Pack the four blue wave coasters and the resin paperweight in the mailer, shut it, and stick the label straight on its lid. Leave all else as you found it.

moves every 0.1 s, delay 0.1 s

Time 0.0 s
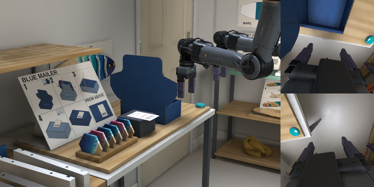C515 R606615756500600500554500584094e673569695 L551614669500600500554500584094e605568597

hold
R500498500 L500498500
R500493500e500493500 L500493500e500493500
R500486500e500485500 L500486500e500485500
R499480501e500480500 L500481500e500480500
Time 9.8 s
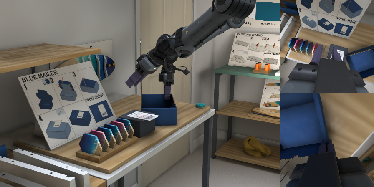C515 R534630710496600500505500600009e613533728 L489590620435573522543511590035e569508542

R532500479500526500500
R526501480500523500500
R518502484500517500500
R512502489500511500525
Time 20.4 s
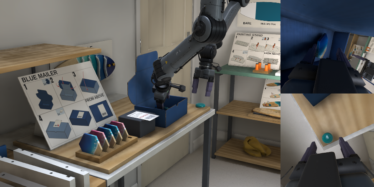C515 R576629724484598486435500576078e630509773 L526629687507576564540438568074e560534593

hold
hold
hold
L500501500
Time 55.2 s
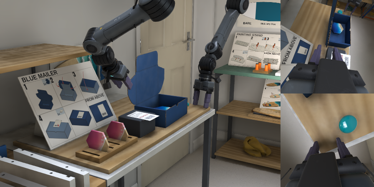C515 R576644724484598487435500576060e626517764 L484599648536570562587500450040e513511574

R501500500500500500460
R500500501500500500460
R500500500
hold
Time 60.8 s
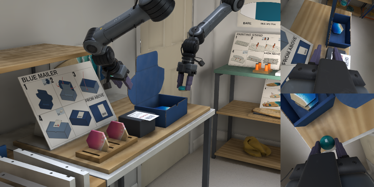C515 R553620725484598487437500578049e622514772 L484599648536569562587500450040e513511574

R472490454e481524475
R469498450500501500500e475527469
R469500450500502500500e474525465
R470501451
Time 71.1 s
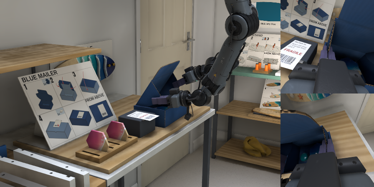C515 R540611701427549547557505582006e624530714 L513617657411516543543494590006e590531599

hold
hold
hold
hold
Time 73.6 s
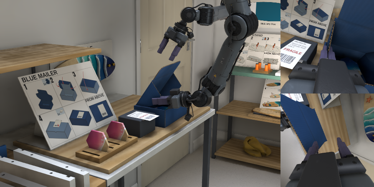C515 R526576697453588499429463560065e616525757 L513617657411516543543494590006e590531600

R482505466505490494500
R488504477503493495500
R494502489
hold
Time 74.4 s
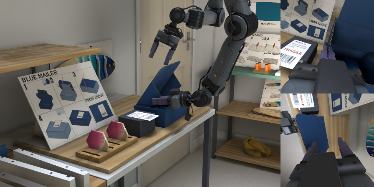C515 R519578683461592499419466547070e593532745 L513617657411516543542494590006e590531600

R513514493499500498500
R515518491498501498500
R514519492498501497500
R511523493497500495500
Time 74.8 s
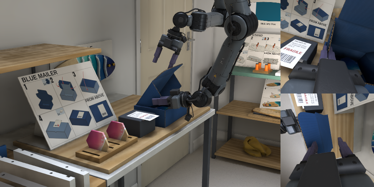C515 R524584680463593497418469548070e601533741 L513618657411516543543494590006e590531600

R508526495496500493500
R506527497495500492500
R502527499495500493492
R498526501496500493500
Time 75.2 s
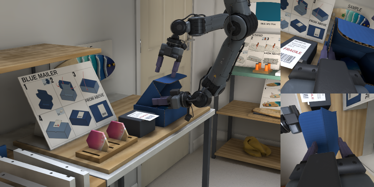C515 R527594679474596491415482550070e615532729 L513618657411516543543494590006e589531600

R495523503497500494476
R496516503498500497500
hold
hold
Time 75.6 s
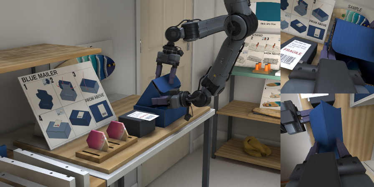C515 R526602679482597487414490550052e619531716 L513617657411516543543494590006e589531600

hold
hold
hold
L501500500500500500516
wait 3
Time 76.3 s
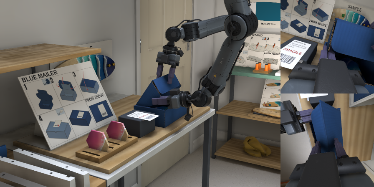C515 R526602679481597487414490550047e619531716 L513617657411516543543494590006e590531600

hold
hold
L500500500
hold
L507499497
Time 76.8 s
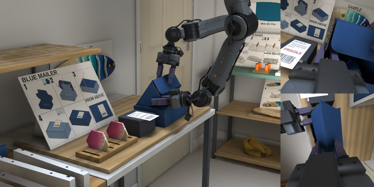C515 R526602679481597487414490550047e619531716 L513617657411516543543494590022e590531600

L519497491
L530495484499501501500
L535493479497503503500
R501504499501500503500 L531494476492506507503
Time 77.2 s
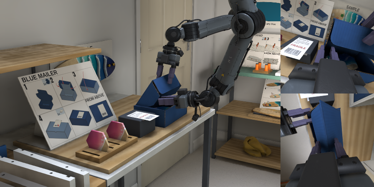C515 R526602679481597487414490550047e619531716 L523616652411516544544496590022e595529596

R505508497504500508500 L522496475486510511500
R507512495507500511500 L513498474482513515505
R508514495508500513500 L509499473480514516500
R508516495508500514500 L508499475480514516500
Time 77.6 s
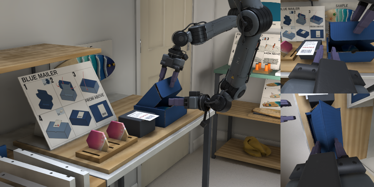C515 R528605678469595494416475549047e619531722 L532614641417512555556525579027e597526585

R508517495508500514500 L507500477482513514500
R507516496509500515500 L505500482486510511503
R506516496509500515500 L504500488491506508500
R505515497508500512500 L503500494495504504500
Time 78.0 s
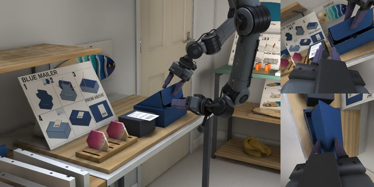C515 R532613676448585506425451544047e620531724 L535614631425511566560554559030e591525573

R504511498506500509500 L501500498
R502507499504500506500
R501504500501500503500
hold
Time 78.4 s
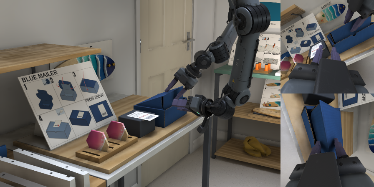C515 R533617675438577513432438540047e619532719 L535614630427512567561557556030e590524572

hold
hold
R502503500497500495505 L498501496495503504500
R504506498494500490509 L497502492491506507500
R505507498493500487500 L495504488487509511500
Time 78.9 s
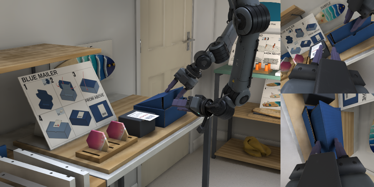C515 R534617675440579511430441541047e619531720 L535614630428512568560560553030e590524571

R505507497492500486500 L494505486483512514500
R503507497491500486500 L492506483480514515500
R503507497491500485500 L492506481479515516500
R503507498491499485500 L492507482479515516500
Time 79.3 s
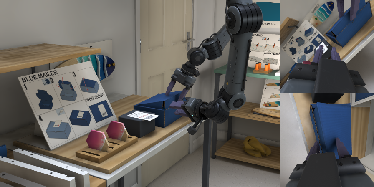C515 R535620674457590501421461547056e620531722 L532616624438517576553581525030e581523564

R502507499491499485500 L490509484480514515500
R502507499492500486500 L487511489483511513500
R501507499492500487500 L484512495487509510500
R501506500493500489500 L483512503493505505500
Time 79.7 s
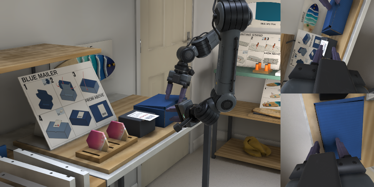C515 R536623673477597489415486550056e619531720 L528620617449528581534593489030e569521557

R501504500495500492500 L483511508
R501503500498500496500 L491507508499500500500
R500500501500500499491
R497489502500502500500
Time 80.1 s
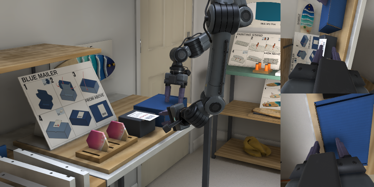C515 R537625673489598482414500550056e618531715 L521625619451531582529594482030e564523560

R492478504501505500478
R487475507503510500500
R483476509505514501478
R482477510505516501500
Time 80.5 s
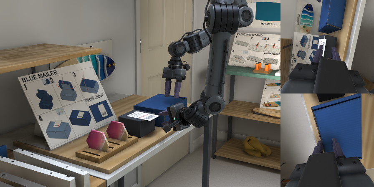C515 R534617675488598485418499557034e618532716 L521625619451531581529594481030e564523560

R482478511505516501488
R483479510505516501500
R483479510505516501492
R486483509505514501500
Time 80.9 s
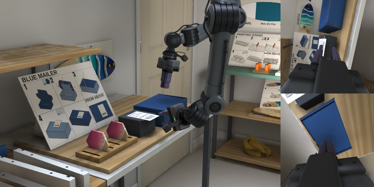C515 R526607679484599496435492575008e611533723 L521625619451531581529594481030e564523560

R489487507504510501500
R494493504502505500500
hold
hold
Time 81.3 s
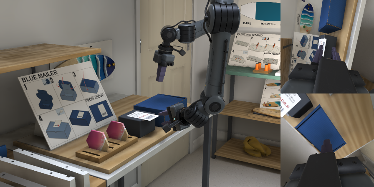C515 R521601683482598504448487584000e601534729 L521625619451531581529594481030e564523560

R500500499500500500500
L498500501
R500500500 L490500506
L481500512501501500500
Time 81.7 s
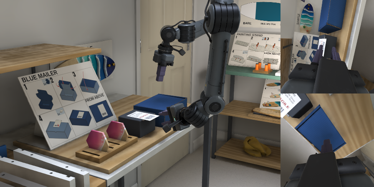C515 R521601682482598504448487584000e601535729 L521625619451531581529594481030e564523560

L478500514
R500500500 L481500512500500500500
L490500507
hold
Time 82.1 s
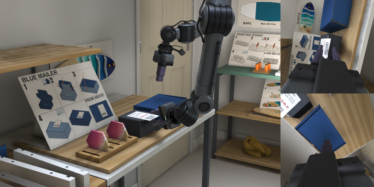C515 R521601682482598504448487584000e601535729 L513625624452530582528594482030e560524562

hold
L501500499500500500470
L500500500
hold
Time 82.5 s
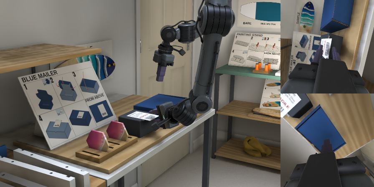C515 R521601682482598504448487584000e601535729 L512625625452531582529594482030e559524562

hold
hold
hold
hold
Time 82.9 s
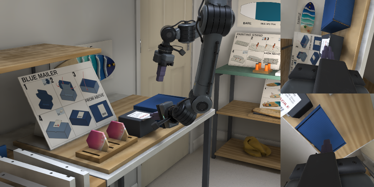C515 R521601682482598504448487584000e601534729 L512624625451530582528594482000e559524562

hold
L502490498
L504476498e492479468
L507465498e490473463
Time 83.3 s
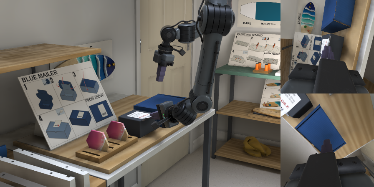C515 R521601683482598504448487584000e601535729 L512622625451530582528594482000e559523560

L508463503
L510472523
L514484542500499500500
L517494554
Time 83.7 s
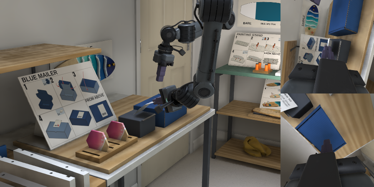C515 R521601682482598504448487584000e601534729 L515608628451531582529594481000e556513547

L517500556501499500500
L516501557501498500500
L517501557
L517501553500499500500
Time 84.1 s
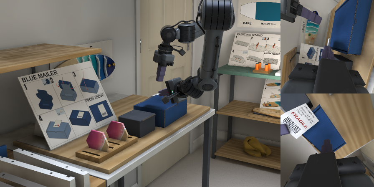C515 R521601682482598504448487584000e601534729 L522606653449530581529594483000e559520556

L514500547499499500500
L511500536
L507500525
L503501512
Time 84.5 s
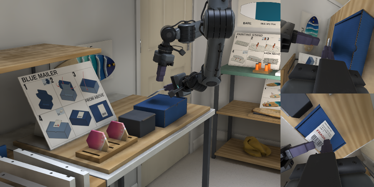C515 R521601682482598504448487584000e601534729 L529607674448531580529594483000e563527569

hold
hold
hold
R500507500 L501508501
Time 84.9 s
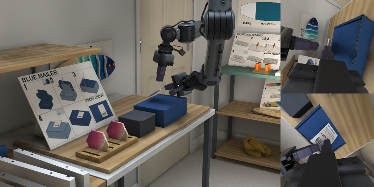C515 R521601682482598504448487584000e601534729 L530607677448531580529594482000e563528571

R500515500 L501517501500499500500
R501519500e508500483 L504519499
R501519500 L507517497
R501519499 L507515495500500500500
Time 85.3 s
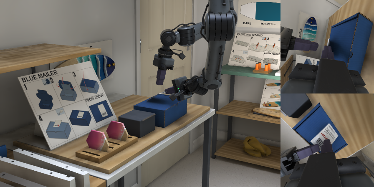C515 R521606683483598504448487584000e603535724 L530613677448531579530594483000e565530576

R500519500 L506514496
R499517500 L504513498
R500515500 L503512498
R500509500 L502507499
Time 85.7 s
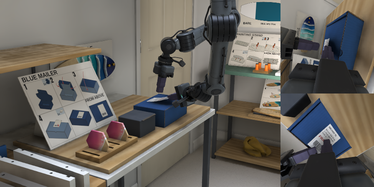C515 R521615682483598504448487584000e604534719 L533619676448531580530594483000e568532581

hold
R500500500
hold
hold
hold
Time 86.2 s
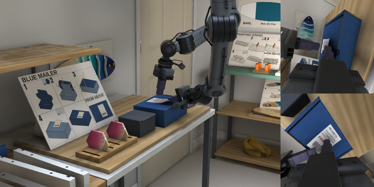C515 R521617682482598504448487584000e605534718 L534621675448531580530594483000e569532582

hold
L501500499
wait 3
R500508500
R500515500
R500515499
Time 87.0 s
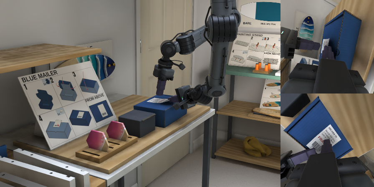C515 R521618682482598504448487584000e604534717 L534621675448531579530594483000e569532582

R500512500
R500510500
R500509500 L500500500500500500513
L500498500
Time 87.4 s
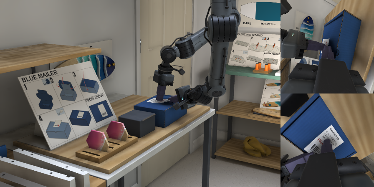C515 R521624682483598504448487584000e604534715 L534621675448531579530594483000e569532582

R500506500500500500500
hold
hold
hold
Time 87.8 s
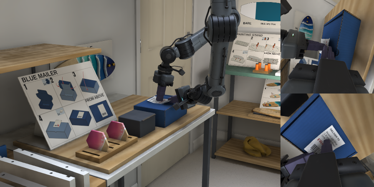C515 R521624682483598504448487584000e603534715 L533621675448532579530594483010e569532582

hold
L500500499
hold
hold
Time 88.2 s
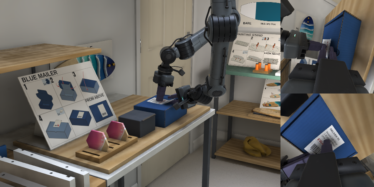C515 R521625682483598504448487584000e603534715 L534621675448531580530594483013e569532582

L508497494
L517494488500500500506
L519493481
L516491476500500500519
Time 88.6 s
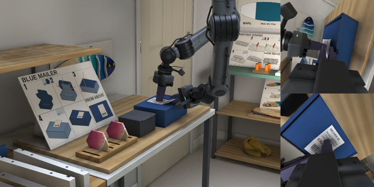C515 R521625682483598504448487584000e603534715 L538620673448531579530594483013e571531579

L515488465e501489471
L515486458500500500531
L514486456
L513486459501500501514
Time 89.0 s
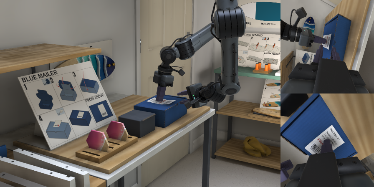C515 R521625682483598504448487584000e603534715 L545614658448532579530594482036e572526566

L510489467
R500503500 L507493477
R500497500 L503496489
R503491498
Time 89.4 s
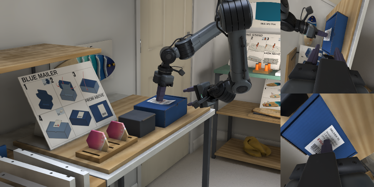C515 R521625682483598504448487584000e603534715 L549610644448531579529594483050e573520556

R521492488
R538499478 L500500500
R530508483
R509513495
